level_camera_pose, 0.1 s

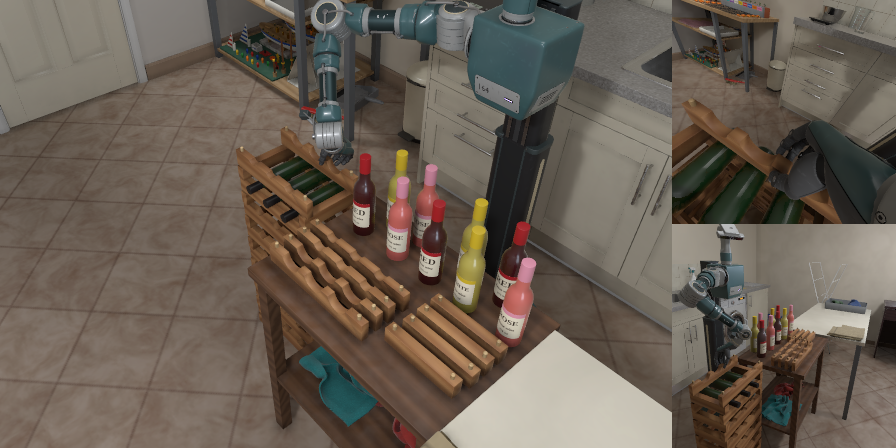R -37 1104 1521, -34 92 22, 62 4 78, 21, tips 19 29 125, 23 67 125, 4 64 123, -13 60 119, -28 72 109. Base. Camera 1146, -1 67 74, 100 1 0
R491776630466592522562504578021t500500500i500500500m500500500r500500500l500500500 B500500500

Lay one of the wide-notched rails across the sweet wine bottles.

R491776630466592522562504578031t498493500i499505500m500506501r500508501l500505500
